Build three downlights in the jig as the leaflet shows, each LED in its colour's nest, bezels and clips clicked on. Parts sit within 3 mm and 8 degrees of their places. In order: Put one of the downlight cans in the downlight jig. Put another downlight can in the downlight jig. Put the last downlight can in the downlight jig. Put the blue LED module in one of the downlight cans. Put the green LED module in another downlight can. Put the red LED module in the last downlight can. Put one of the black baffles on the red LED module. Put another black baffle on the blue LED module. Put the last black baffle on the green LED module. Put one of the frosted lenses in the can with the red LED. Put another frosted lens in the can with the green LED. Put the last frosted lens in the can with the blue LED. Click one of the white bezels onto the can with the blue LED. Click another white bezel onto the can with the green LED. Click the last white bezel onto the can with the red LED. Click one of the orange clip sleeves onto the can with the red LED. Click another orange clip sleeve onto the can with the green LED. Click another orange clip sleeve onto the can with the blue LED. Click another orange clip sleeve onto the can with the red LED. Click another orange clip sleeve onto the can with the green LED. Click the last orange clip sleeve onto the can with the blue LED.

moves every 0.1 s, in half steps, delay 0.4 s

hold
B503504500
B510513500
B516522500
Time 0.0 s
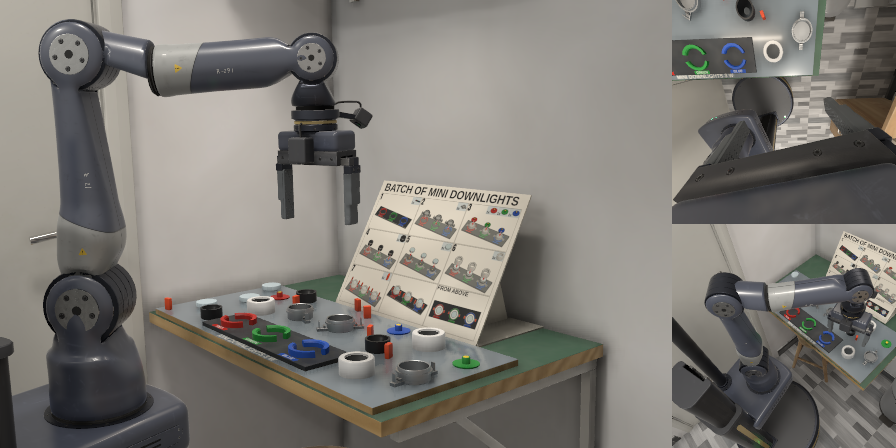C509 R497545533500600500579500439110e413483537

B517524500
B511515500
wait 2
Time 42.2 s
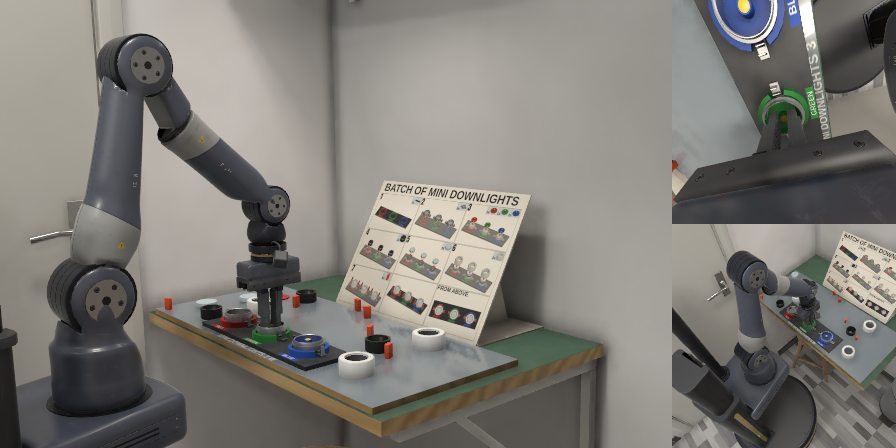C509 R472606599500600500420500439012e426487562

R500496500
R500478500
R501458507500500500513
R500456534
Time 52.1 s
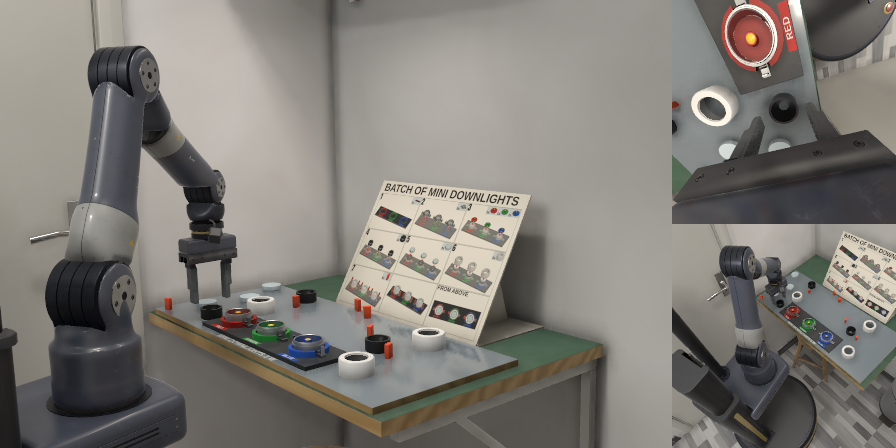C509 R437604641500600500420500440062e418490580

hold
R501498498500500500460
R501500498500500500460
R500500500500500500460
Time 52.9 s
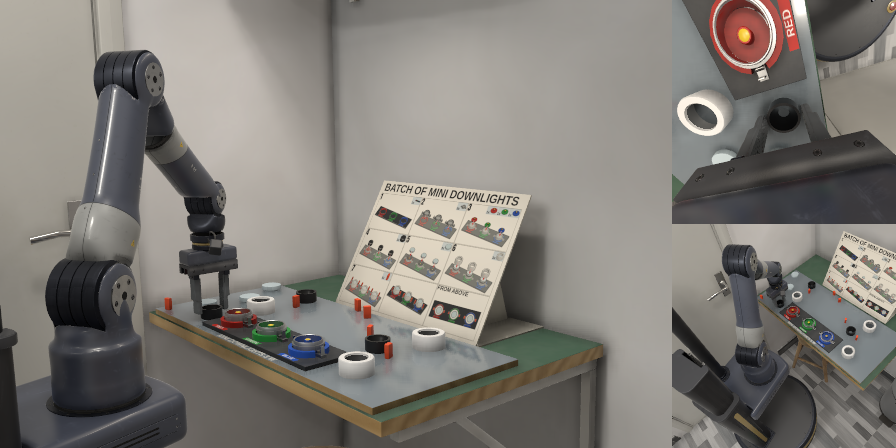C509 R437608641500600500420500440045e418491583

hold
hold
R501498498
hold
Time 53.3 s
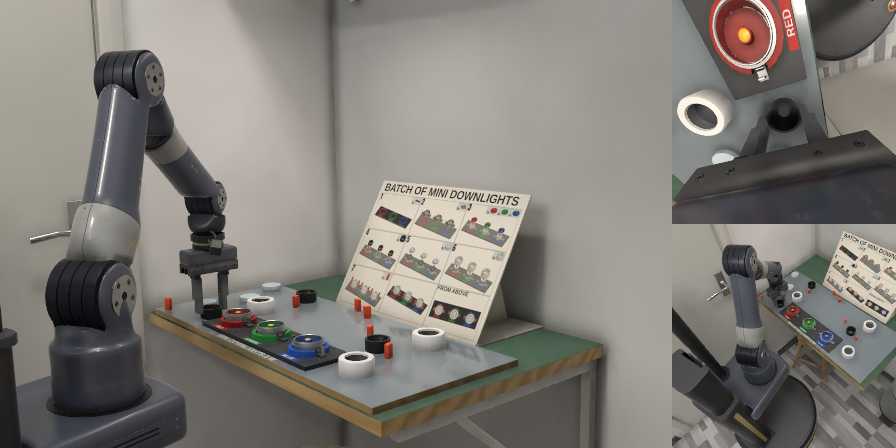C509 R437608641500600500420500440044e418491583

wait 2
R501476498
R507452492
R524442472
R544446449
R560462433
R563480427
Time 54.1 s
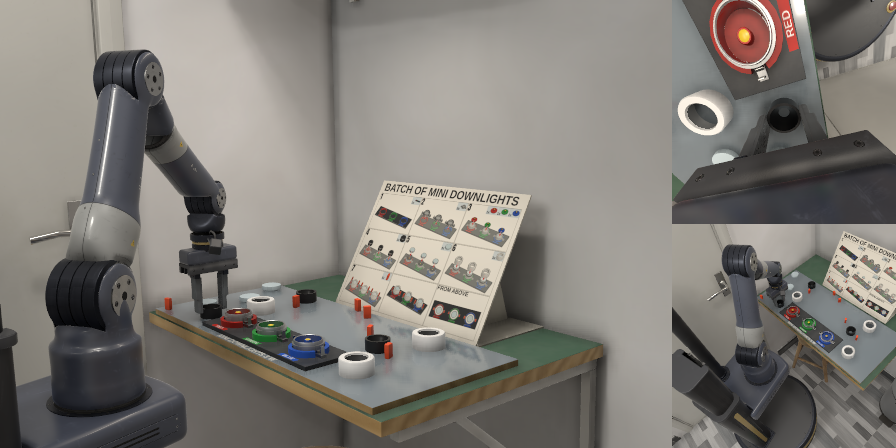C509 R437604641500600500420500439044e417490579

R553498438
R534510459
R517510482
R506504494
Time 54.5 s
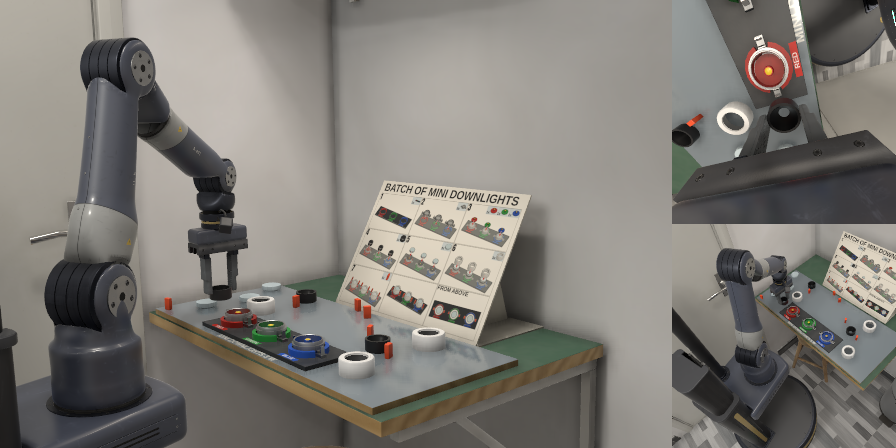C509 R447595630500600500420500439044e417486567

R501500498
hold
R500500500
R500508500
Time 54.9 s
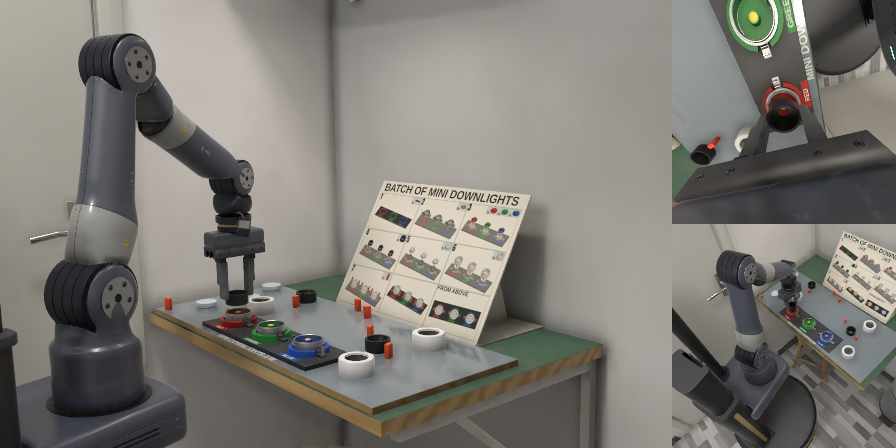C509 R454596622500600500420500439044e418486566

R500518500
R499520497
R499518497
R501516498
R500514500
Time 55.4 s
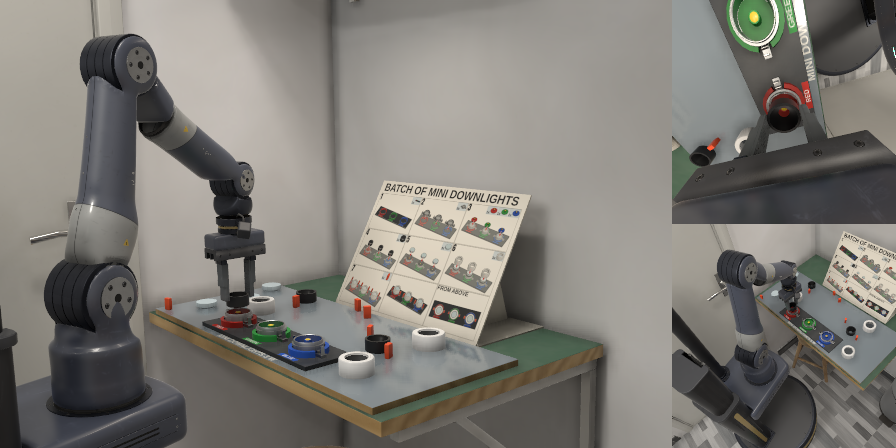C509 R454598623500600500420500439044e419486567

R500512500
R500510500
hold
hold
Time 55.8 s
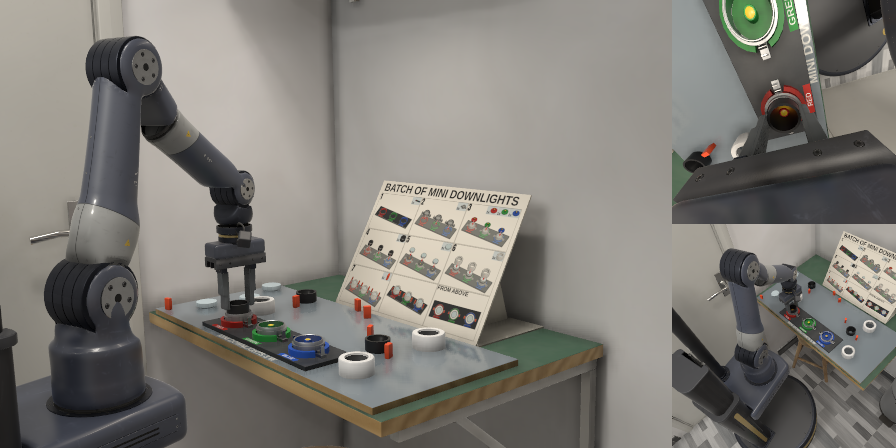C509 R454602622500600500420500439044e420487569

hold
R501500498500500500513
hold
hold
hold
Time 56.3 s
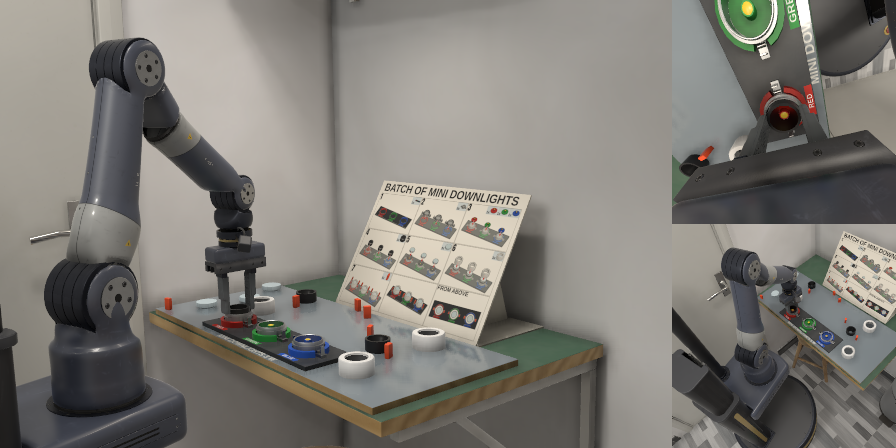C509 R454603623500600500420500439044e421487570

R502488501
R504468505
R518460526501502498505
R540470556500504500500
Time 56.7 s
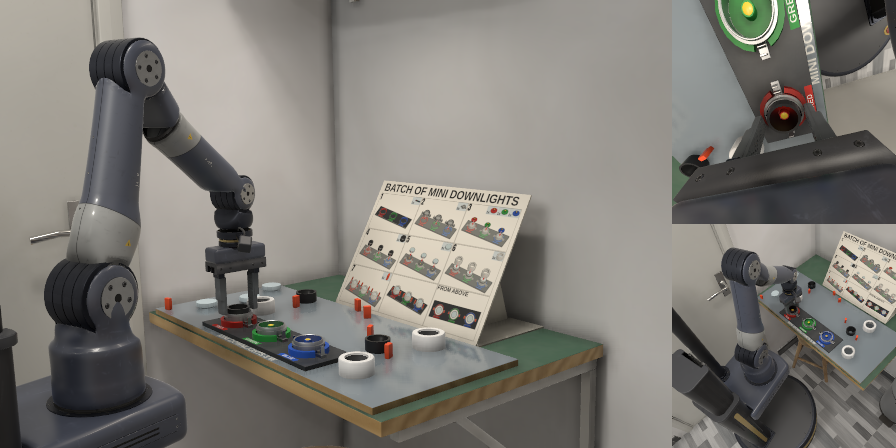C509 R454603622500600500420500439057e421487570

R558484582500506500500
R567494594500506500500
R570498600500508500500
R570500600502508501500
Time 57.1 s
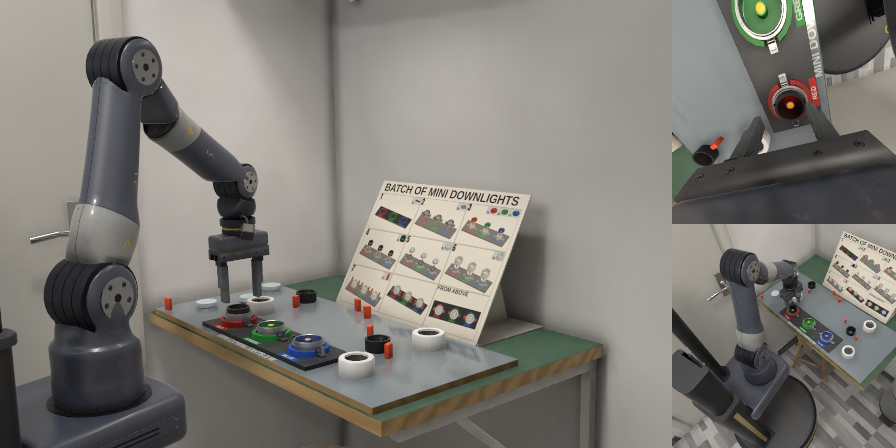C509 R458596629500600500420500441062e422488571

R570502600503508499500
R569504595501506498500
R558514580501506498500
R539526554
